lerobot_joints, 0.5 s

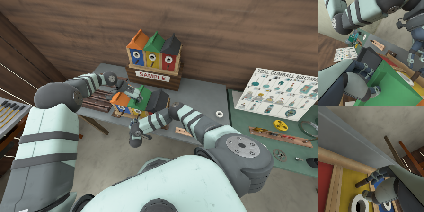R joints 58 3 76 90 54 90 -151, 458 2 847, 85 -52 -9, 28 59 -76, 25, tips 10 29 104, 18 66 104, 4 67 105, -8 33 55. L joints 108 -10 1 56 -59 -42 -74, 519 -27 978, 16 -12 -98, 58 81 -1, 17, tips 10 -25 104, 19 -55 105, 5 -53 105, -9 -35 52. Torso joints 798. Base. Camera 110 -20 1518, 50 -19 -85, -35 -94 0
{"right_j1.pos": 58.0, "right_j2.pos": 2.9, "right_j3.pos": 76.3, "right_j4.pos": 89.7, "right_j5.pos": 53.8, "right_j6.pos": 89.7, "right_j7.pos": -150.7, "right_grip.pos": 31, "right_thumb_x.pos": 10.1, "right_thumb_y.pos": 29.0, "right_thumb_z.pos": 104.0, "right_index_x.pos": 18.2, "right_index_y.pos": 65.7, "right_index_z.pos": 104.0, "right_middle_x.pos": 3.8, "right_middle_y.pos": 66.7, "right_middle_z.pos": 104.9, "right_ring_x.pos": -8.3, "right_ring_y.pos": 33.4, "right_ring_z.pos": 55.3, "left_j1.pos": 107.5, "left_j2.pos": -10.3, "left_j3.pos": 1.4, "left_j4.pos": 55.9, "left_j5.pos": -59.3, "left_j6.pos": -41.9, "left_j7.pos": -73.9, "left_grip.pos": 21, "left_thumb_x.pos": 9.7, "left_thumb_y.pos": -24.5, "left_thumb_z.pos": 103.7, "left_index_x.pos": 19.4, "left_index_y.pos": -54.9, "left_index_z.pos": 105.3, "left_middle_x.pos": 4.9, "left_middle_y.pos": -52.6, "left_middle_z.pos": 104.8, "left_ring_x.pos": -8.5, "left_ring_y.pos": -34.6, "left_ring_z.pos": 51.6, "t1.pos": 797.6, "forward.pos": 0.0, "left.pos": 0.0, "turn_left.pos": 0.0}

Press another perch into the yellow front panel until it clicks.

{"right_j1.pos": 55.8, "right_j2.pos": 0.7, "right_j3.pos": 76.7, "right_j4.pos": 86.1, "right_j5.pos": 53.9, "right_j6.pos": 93.9, "right_j7.pos": -151.6, "right_grip.pos": 34, "right_thumb_x.pos": 13.1, "right_thumb_y.pos": 21.2, "right_thumb_z.pos": 104.0, "right_index_x.pos": 20.1, "right_index_y.pos": 62.3, "right_index_z.pos": 104.8, "right_middle_x.pos": 5.6, "right_middle_y.pos": 59.2, "right_middle_z.pos": 104.9, "right_ring_x.pos": -8.3, "right_ring_y.pos": 33.4, "right_ring_z.pos": 55.3, "left_j1.pos": 106.4, "left_j2.pos": -10.3, "left_j3.pos": 1.3, "left_j4.pos": 55.0, "left_j5.pos": -58.8, "left_j6.pos": -42.7, "left_j7.pos": -73.9, "left_grip.pos": 2, "left_thumb_x.pos": 13.3, "left_thumb_y.pos": -31.1, "left_thumb_z.pos": 102.4, "left_index_x.pos": 19.4, "left_index_y.pos": -51.0, "left_index_z.pos": 104.4, "left_middle_x.pos": 5.1, "left_middle_y.pos": -49.9, "left_middle_z.pos": 104.3, "left_ring_x.pos": -8.5, "left_ring_y.pos": -34.7, "left_ring_z.pos": 51.5, "t1.pos": 797.0, "forward.pos": 0.5, "left.pos": -0.3, "turn_left.pos": -0.1}
